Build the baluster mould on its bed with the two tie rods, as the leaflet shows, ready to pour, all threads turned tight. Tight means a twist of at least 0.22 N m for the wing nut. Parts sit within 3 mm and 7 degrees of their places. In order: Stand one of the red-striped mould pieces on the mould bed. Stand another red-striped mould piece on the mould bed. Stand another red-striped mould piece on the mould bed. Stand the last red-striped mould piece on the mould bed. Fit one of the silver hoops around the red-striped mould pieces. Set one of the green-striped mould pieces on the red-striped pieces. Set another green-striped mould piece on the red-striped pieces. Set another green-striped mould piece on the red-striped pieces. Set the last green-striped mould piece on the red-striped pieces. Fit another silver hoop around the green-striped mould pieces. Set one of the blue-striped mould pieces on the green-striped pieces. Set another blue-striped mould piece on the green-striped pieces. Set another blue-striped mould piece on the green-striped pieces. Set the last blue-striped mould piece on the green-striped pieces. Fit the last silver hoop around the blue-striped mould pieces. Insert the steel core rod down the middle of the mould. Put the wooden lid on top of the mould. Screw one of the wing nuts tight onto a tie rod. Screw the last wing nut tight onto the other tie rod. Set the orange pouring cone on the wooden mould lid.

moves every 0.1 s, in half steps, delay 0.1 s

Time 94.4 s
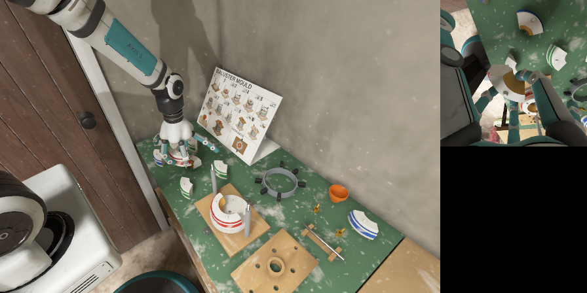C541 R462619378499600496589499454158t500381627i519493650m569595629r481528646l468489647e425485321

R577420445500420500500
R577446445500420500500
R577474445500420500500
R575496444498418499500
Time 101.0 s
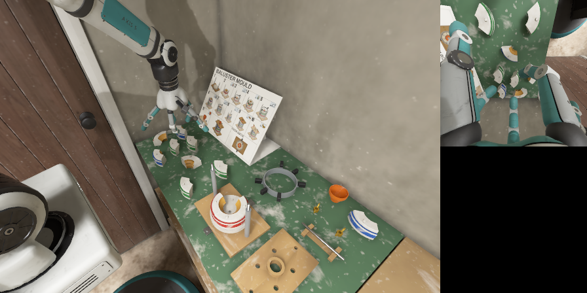C541 R453607407498600506405496530158t500391637i527491647m569595629r475535647l459486647e422486326

R422562590502432504500
R425580585502438504500
R427592581502440504500
R431594579502440504500
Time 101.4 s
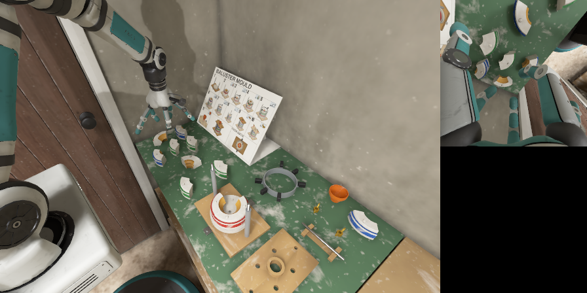C541 R436619427494600503402494480158t500392637i527491647m569595629r475535647l459486647e420496344

R433592576502442504500t500499500
R439584570503448502500
R455560550503462502500
R475534527502478501500t500501500
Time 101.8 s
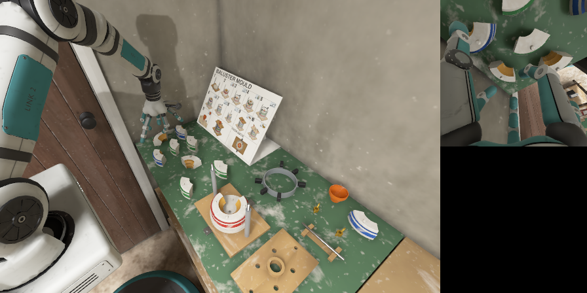C541 R421638443491600500419492442158t500391637i527491647m569595629r475535647l459486647e417514362

R492514509502492501500
hold
hold
hold
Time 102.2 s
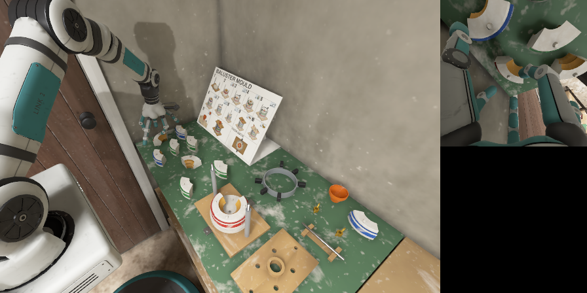C541 R418642447490599499426492434158t500392637i527491647m569595629r475535647l459486647e416519366

Rt500499500
hold
hold
Rt500515509
Rt500512507
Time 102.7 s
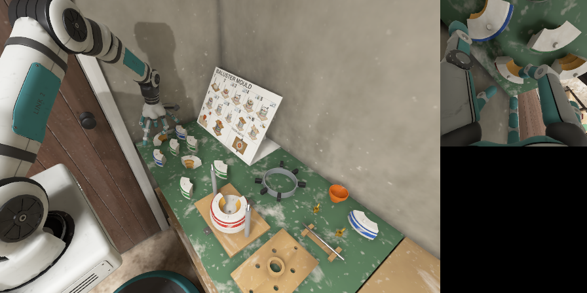C541 R418642447490599500425492434158t500391637i527491647m569595629r475535647l459486647e416519366

Rt500517509
Rt500513505
Rt500511504
Rt500508502
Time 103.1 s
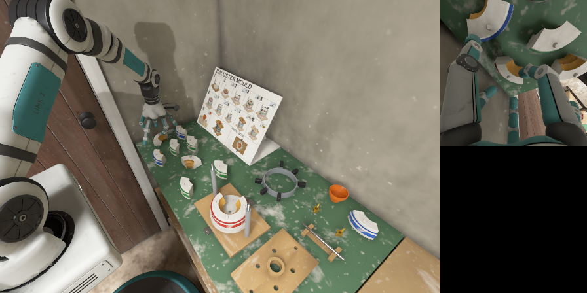C541 R418643447490599500425492434151t500410647i527491647m569595629r475535647l459486647e416519366

Rt500508502
Rt500508501
Rt500508501
Rt500508500
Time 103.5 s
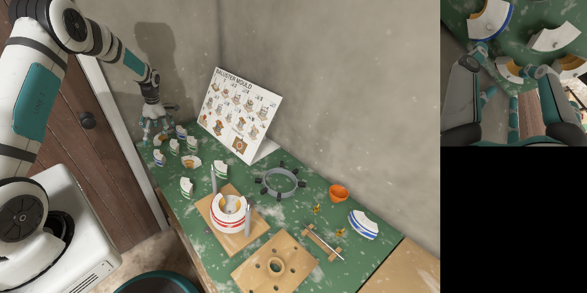C541 R418643447490599500425492434144t500421650i527491647m569595629r475535647l459486647e416519366

Rt500508500
Rt500508499
Rt500508499
Rt500509499
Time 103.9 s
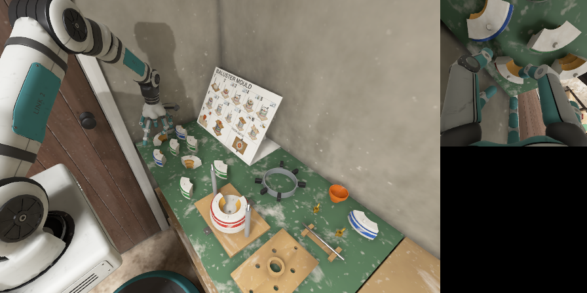C541 R418643447490599500425492434137t500432650i527491647m569595629r475535647l459486647e416519366

Rt500509498
Rt500509498
Rt500507498
hold
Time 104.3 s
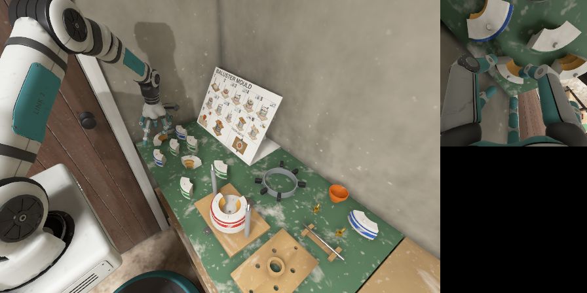C541 R418643447490599500425492434129t500443648i527491647m569595629r475535647l459486647e416519366

hold
hold
R501502498
R501510498
R501524498
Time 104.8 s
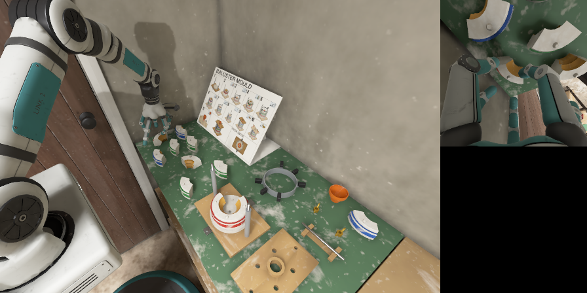C541 R418643447490599500425492434126t500447647i527491647m569595629r475535647l459486647e416519366

R501536498
R501542498
R501542498
R501528498
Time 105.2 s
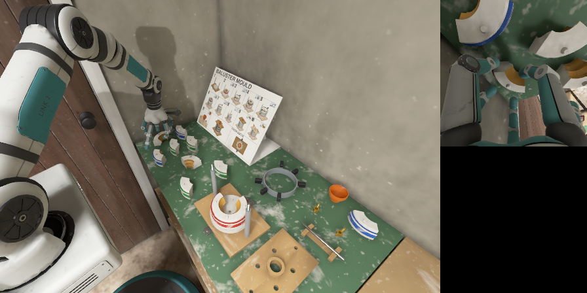C541 R418650448490599499425492434126t500447647i527491647m569595629r475535647l459486647e416523369

R499516497
hold
R499500497
hold
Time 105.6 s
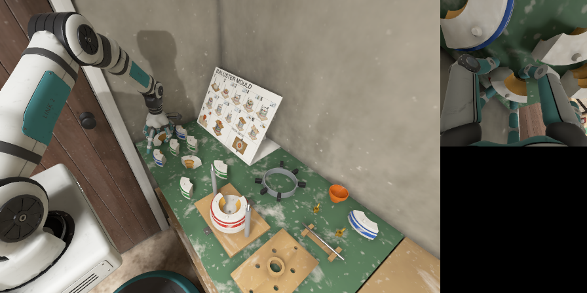C541 R418655448490599500425492434126t500447647i527491647m569595629r475535647l459486647e416526370

hold
Ri495502501r505493500l507503500
hold
Ri495502501l507502500
Ri495502500
Ri494502500
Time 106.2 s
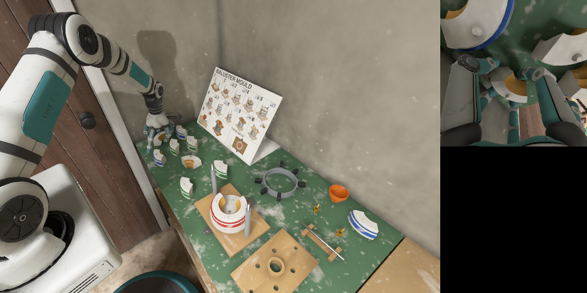C541 R418655448490599500425492434122t500447647i523493648m569595629r479529647l465489647e416526370

Ri494502499
Ri494502499l501501500
Ri493502499l502501500
Ri493502498r502498499l503502499
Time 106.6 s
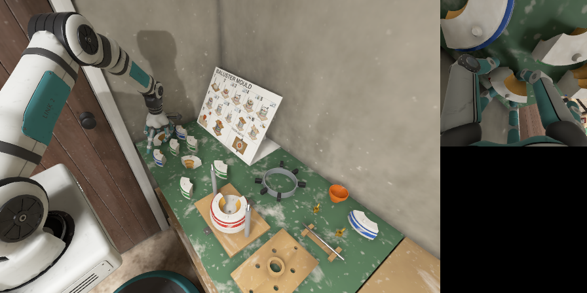C541 R418655448490599500425492434121t500447647i519494649m569595629r479529647l466489647e416526370

Ri492502498r503498499l504501499
Rr504497498l505501498
Rr505496498l507500498
Rl507500497
